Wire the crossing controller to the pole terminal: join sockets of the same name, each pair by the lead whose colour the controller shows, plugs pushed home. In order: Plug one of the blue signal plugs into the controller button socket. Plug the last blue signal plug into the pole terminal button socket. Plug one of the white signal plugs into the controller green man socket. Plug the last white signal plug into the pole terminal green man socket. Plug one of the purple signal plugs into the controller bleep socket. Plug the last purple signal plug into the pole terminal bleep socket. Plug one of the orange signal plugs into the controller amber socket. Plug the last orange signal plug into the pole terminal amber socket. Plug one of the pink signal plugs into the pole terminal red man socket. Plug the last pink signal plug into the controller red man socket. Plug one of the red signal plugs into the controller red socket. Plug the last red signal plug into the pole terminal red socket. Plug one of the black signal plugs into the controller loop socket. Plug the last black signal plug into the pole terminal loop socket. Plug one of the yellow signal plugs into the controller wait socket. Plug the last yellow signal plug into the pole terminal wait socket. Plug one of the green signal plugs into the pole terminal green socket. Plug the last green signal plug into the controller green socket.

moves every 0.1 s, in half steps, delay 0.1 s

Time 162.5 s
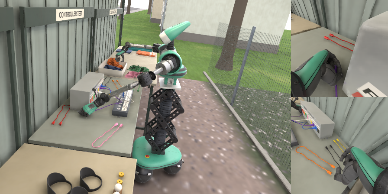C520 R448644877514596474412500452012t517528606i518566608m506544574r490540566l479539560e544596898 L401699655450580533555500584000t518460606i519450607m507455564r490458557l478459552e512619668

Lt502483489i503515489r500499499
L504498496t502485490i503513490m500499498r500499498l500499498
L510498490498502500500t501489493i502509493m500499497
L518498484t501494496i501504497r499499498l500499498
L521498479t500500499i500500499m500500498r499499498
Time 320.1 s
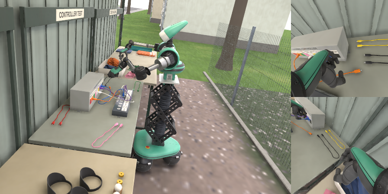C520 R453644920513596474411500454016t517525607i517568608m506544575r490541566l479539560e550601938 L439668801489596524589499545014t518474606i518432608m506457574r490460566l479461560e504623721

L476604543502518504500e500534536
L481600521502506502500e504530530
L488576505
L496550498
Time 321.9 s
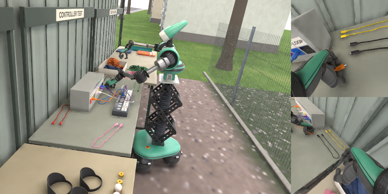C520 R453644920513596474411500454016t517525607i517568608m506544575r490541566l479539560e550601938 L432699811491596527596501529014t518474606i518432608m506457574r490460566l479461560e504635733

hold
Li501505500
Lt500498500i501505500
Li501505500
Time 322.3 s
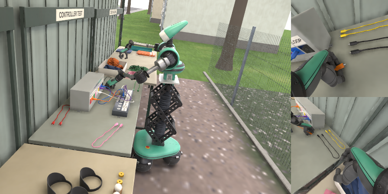C520 R454644920513596474411500454016t517525607i517568608m506544575r490541566l479539560e550601938 L433700811491596527596501529007t518469606i518438608m506457574r490460566l479461560e505635734

Li500503500
Lt500492496i501508495m501500499r500500499l500500499
Lt502483491i503516489m501500497r500500497l500500497
Lt502480489i504519487l501500497
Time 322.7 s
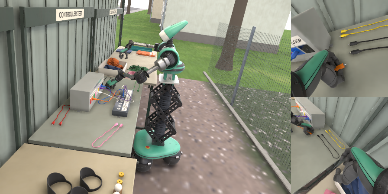C520 R453644920513596474411500454016t517525607i517568608m506544575r490541566l479539560e550601938 L433700811491596527596501529004t518468606i518441608m506457574r490460566l479461560e505635734

Lt502484492i503514492m500500497r500500497
Lt502482491i503514493m500500497r500500497l501499497
Lt502484492i502513495m500500497
Lt501489494i501509497m500500497r500500497l500500498
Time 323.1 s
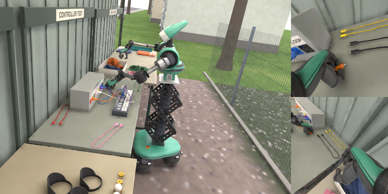C520 R453644920513596474411500454016t517525607i517568608m506544575r490541566l479539560e550601938 L433700811491596527596501529001t518467606i519443606m507457569r490460561l479461555e505635734

Lm500500497r500500497l500500498
Li501510495m500500497l500500498
Lm500500497r500499498l500499498
hold
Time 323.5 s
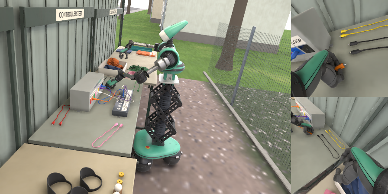C520 R453644920513596474411500454016t517525607i517568608m506544575r490541566l479539560e550601938 L433700811491596527596501529002t518466606i518442607m507457566r491460558l479460553e505635734

hold
L500490500m500499499r499499499l500499499
L502474498
L504448492e493478478
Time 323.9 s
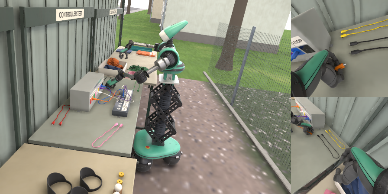C520 R453644920513596474411500454016t517525607i517568608m506544575r490541566l479539560e550601938 L433698811491596527596501529002t518467606i518442607m507456563r490459557l478459551e504635733

L509428486m500499499r500499499l500499499e494468466
L519412473500502500500t501488493i502511495e500464452
L528404463t502485492i503513493r500499499e509462441
L538402456t502483490i503516491e515462439
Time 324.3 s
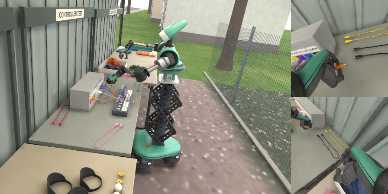C520 R453644920513596474411500454016t517525607i517568608m506544575r490541566l479539560e550601938 L435684807491596527596501529002t518466606i518442607m507455563r490458556l478458551e504630727

L548402455t503481488i504518488e519462441
L558410457t503479486i504520487e523464441
L564416461t504477484i505522484e525464445
L562426465t503477485e524466453
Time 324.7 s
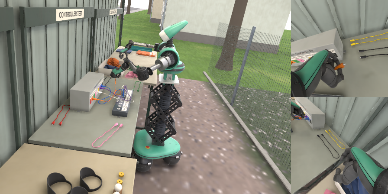C520 R453644920513596474411500454016t517525607i517568608m506544575r490541566l479539560e550601938 L447662797491596527596501529001t518465605i519442607m507455562r490457556l478458551e509620711

L555436471
L539456478i505522485
L523472487
L512488495
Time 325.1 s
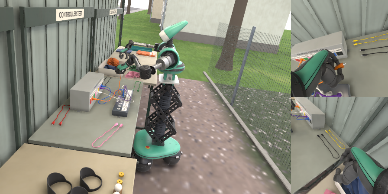C520 R454644920513596474411500454016t517525607i517568608m506544575r490541566l479539560e550601938 L456653793491596527596501529001t518465605i518442607m507455562r490457556l478458551e512616706

Lt503481488i504519487r500499500
L500498500t502485491i503515491m500499498r500499499l500500499
Lt502490494i502512494
Lt502491495i502511495m500500499
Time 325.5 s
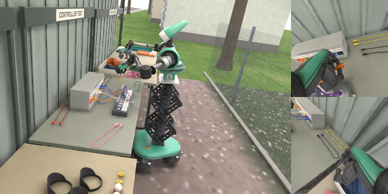C520 R453644920513596474411500454016t517525607i517568608m506544575r490541566l479539560e550601938 L456652792491596527596501529002t518465605i518442608m507454561r490457555l478458550e513615705

Li502511494m500500501 B500502500
B499505500
B498511500
B497516500
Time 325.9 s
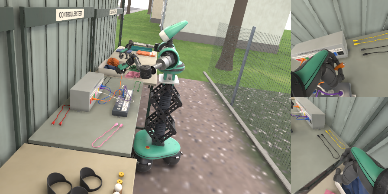C520 R454645919513595474411500454016t517525607i517568608m506544575r490541566l479539560e551601936 L457652791491596527596501529002t519465605i518442608m507454562r490457555l478458550e513615703

B496522500
B496527500
B495532501
B494536501
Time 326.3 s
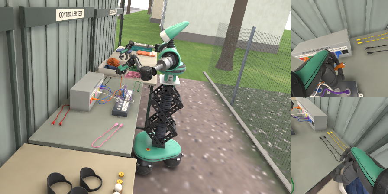C520 R455644909513596474411500454016t517525607i517568608m506544575r490541566l479539560e551601929 L458652781491596527596501529002t519465605i518442608m507454562r490457555l478458550e514615696

B493540501
B493544500
B492548500
B491551500
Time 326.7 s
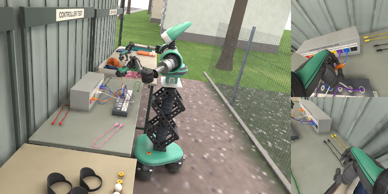C520 R457645892513596474411500454016t517525607i517568608m506544575r490541566l479539560e553601912 L460652764491596527596501529002t519465605i518442608m507454562r490457555l478458550e516615679

B491554501
B490557501
B490559501
B490560500
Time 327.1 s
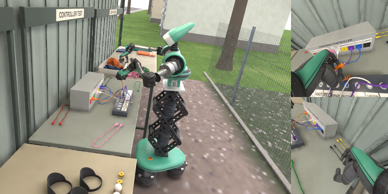C520 R459645868514596474411500454016t517525607i517568608m506544575r490541566l479539560e556601890 L463652740491596527596501529002t519465605i518442608m507454562r490457555l478458550e519615657

B490561500
B489562501
Lt500491495m500501501r500500501l501500501 B489563501
B490562501
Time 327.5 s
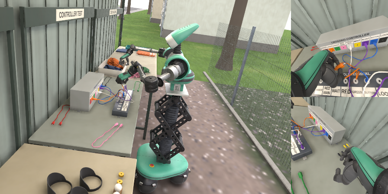C520 R463644839514596474411500454016t517525607i517568608m506544575r490541566l479539560e559601857 L466652711491596527596501529002t519465605i518442608m507454562r490457555l478458550e523615624

B490562500
B490560501
B490559501
B491556501
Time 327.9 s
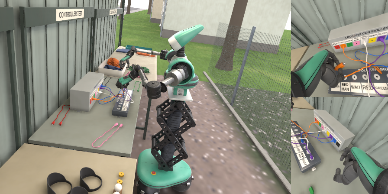C520 R465644816514596474411500454016t517525607i517568608m506544575r490541566l479539560e562601838 L469652688491596527596501530002t519465605i518442608m507455563r490457556l478458551e526615605

B491554500
B491551500
B492548501
B493545501
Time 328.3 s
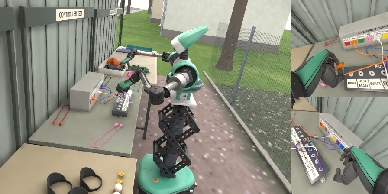C520 R468644794514596474411500454016t517525607i517568608m506544575r490541566l479539560e564601815 L472652666491596527596501530002t519466605i518442608m507455563r490457556l478458551e529616582

B493541500
Lt499491496i503512493 B493536500
B495531500
B496526501
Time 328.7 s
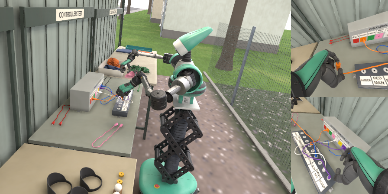C520 R470644775514596474411500454016t517525607i517568608m506544575r490541566l479539560e567601794 L474652647491596527595501530001t518465605i523444608m507455563r490457556l478458551e532616561

Lt500488494i498511493 B496522500
Lt501485493i497513492 B497516500
Lt502483490i500516489 B498511500
Lt502481488i503518486 B499506501
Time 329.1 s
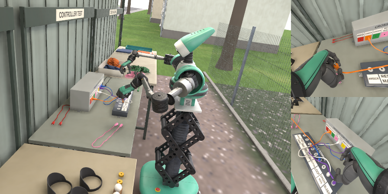C520 R471644768514596474411500454016t517525607i517568608m506544575r490541566l479539560e568601788 L475652640491596527595501530000t518464606i520445608m507455562r490457556l478458551e532616555

Lt503479486i504519485
Lt503478485i505521483
hold
Lt502477485i505522483
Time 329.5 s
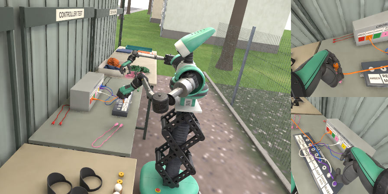C520 R471644768514596474412500453016t517525607i517568608m506544575r490541566l479539560e568601787 L475652640491596527595501530000t519462604i519446607m507455562r490457556l478458551e533616553

hold
hold
hold
hold
L500498500496504502500
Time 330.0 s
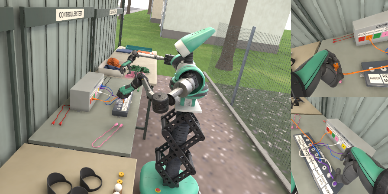C520 R471644767514596474412500453016t517525607i517568608m506544575r490541566l479539560e568601787 L475652640491596527595501530000t518462605i519446608m507455562r490457556l478458551e533616553

L500498502490508506500
L502498504482516513500
L502498508475522519500
L502498510469526523500
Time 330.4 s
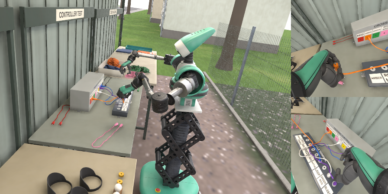C520 R471644767514596474412500453016t517525607i517568608m506544575r490541566l479539560e568601787 L475652640487597519597509522000t518462605i519446608m507455562r490457556l478458551e532615554

L501498514465530525500
L501498516465532525500i505522481
L501500516465532525500
L501502518463532527500
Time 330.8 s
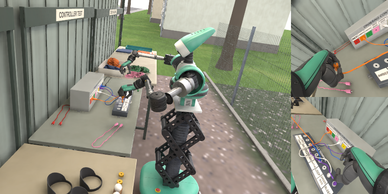C520 R471644768514596474412500453016t517525607i517568608m506544575r490541566l479539560e568601787 L475651642473596502596527500000t518462605i519447608m507455562r490457556l478458551e530615556

L499500522463532527500e484492513
L499500522465532525500
L499502522465532525500
L499504524465532527500t504477484i505521482
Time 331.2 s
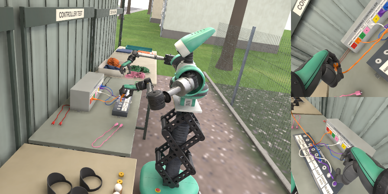C520 R471644767514596474412500453016t517525607i517568608m506544575r490541566l479539560e568601787 L474651646454587486586541469000t518461604i520448607m507455562r490457556l478458551e527614559

L497504524465532527500t504477484i505521483
L497504524463532525500
L497504526463530525500t504476483i505521481e486488511
L497504526465530527500t505475482i506522480e486486513
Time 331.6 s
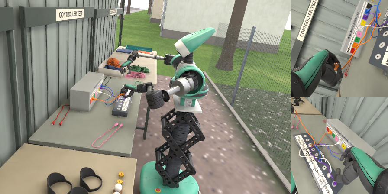C520 R471644767514596474412500453016t517525607i517568608m506544575r490541566l479539560e568601787 L473652651434572478567544440000t517460605i520451608m507454561r490457556l478458551e525614561

L497504526465532527500
L497508526465532525500t505475481i506522479
L495508524465532525500
L495506524465532525500
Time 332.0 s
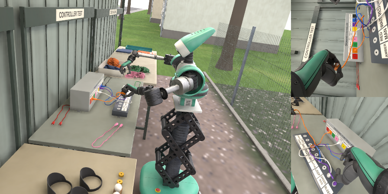C520 R471644768514596474412500453016t517525607i517568608m506544575r490541566l479539560e568601787 L471652656417551479543535417000t517459606i519450608m507455562r490457556l478458551e523612563

L495506524465532525500t504477483i505521481m500500501
L495508528465532525500t505475481i506522479e488480510
L491512534465530525500t504477483i505521481
L486524551477522517500
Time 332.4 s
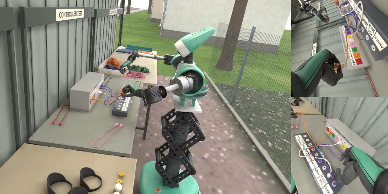C520 R471644767514596474412500453016t517525607i517568608m506544575r490541566l479539560e568601787 L470653662405530489517517403000t517459606i519450608m507454562r490457556l478458551e521609565

L482536561488510508500t504479486i505519484
L488538545496504502500t504480486
L495532518t504478484i505520482e493516524
L500520502t505476481i506522479e498506508
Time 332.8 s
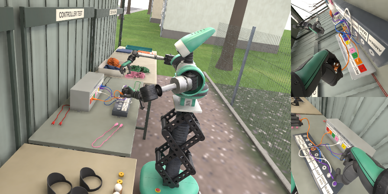C520 R471645768514596474412500453016t517525607i517568608m506544575r490541566l479539560e568601787 L467659673402520496505506400000t517459606i519450608m507454562r490457556l478458551e516612574

Lt504479485i505519483
Lt503481487i504517485
hold
hold
